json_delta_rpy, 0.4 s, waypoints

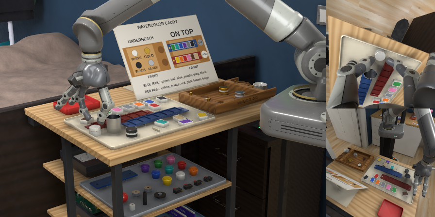R 660 281 69, 3 0 -100, 100 0 3, 30, tips 0 -28 176, 30 125 157, 0 25 178, -30 124 157. Camera -444 1458 639, 55 -77 -33, -82 -58 -1

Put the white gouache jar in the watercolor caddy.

{"arm": {"position": {"x": -0.2, "y": -0.7, "z": -9.2}, "rotation": {"roll": 0.2, "pitch": -0.7, "yaw": 0.0}, "thumb": {"thumb_x": 0.0, "thumb_y": 0.7, "thumb_z": 0.0}, "index": {"index_x": 0.0, "index_y": -0.1, "index_z": 0.1}, "middle": {"middle_x": 0.0, "middle_y": -0.2, "middle_z": 0.1}, "ring": {"ring_x": 0.0, "ring_y": 0.3, "ring_z": -0.2}}}
